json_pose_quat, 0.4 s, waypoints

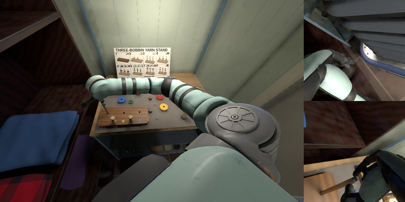R 530 -44 977, 0 0 -100, 100 3 0, 11, tips 15 22 91, 15 54 92, 5 37 54. L 39 247 466, -25 13 -96, -85 44 28, 81, tips 13 10 103, 18 -89 104, 3 -90 105. Base. Head -36 48. Camera 87 -45 1435, 50 -39 -77, -58 -81 4
{"right": {"position": [0.530, -0.044, 0.977], "rotation": [0.000, 0.695, 0.719, 0.001], "gripper": 0.011, "thumb": [0.015, 0.022, 0.091], "index": [0.015, 0.054, 0.092], "middle": [0.005, 0.037, 0.054]}, "left": {"position": [0.039, 0.247, 0.466], "rotation": [0.075, 0.514, -0.846, -0.122], "gripper": 0.081, "thumb": [0.013, 0.010, 0.103], "index": [0.018, -0.089, 0.104], "middle": [0.003, -0.090, 0.105]}, "base": [0.000, 0.000, 0.000], "head": [-0.621, 0.836]}

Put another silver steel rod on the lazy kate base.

{"right": {"position": [0.559, -0.072, 1.005], "rotation": [0.000, 0.675, 0.738, 0.001], "gripper": 0.013, "thumb": [0.015, 0.020, 0.091], "index": [0.014, 0.058, 0.092], "middle": [0.005, 0.036, 0.062]}}
